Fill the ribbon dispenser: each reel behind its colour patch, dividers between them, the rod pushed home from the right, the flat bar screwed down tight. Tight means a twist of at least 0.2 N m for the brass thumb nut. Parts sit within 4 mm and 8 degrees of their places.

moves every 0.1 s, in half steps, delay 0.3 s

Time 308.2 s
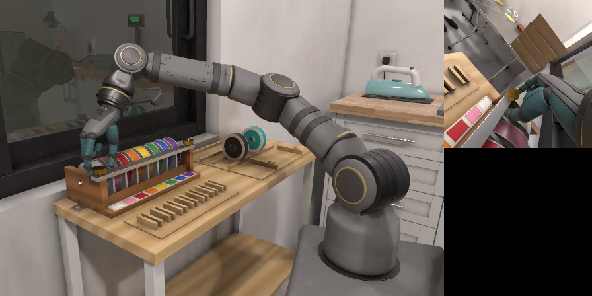C517 R445562415500600500449500414022t513517605i512566605m506536562e533532446

R525498479
R534498483i500501500
R533498472
R531500471t506504500
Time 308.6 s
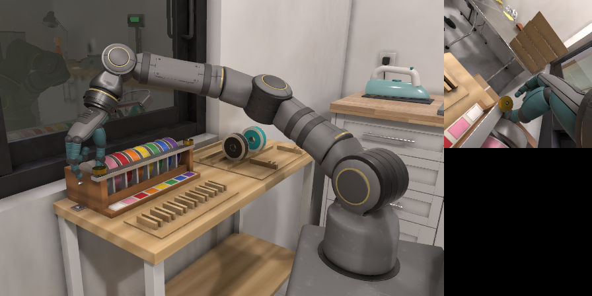C517 R442562409500600500449500414020t511516605i513561605m506536562e528533442

R539498503
R545498543t505509499
R526498554
R500500538t499501500
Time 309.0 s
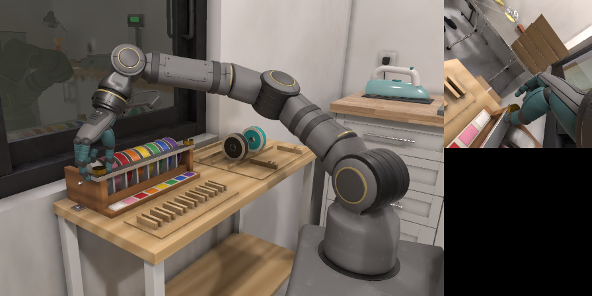C517 R447562406500600500449500414026t512511605i513562605m506536562e532531444

R477500522t498499500
R468500518
R468500531t499499500
R471502530
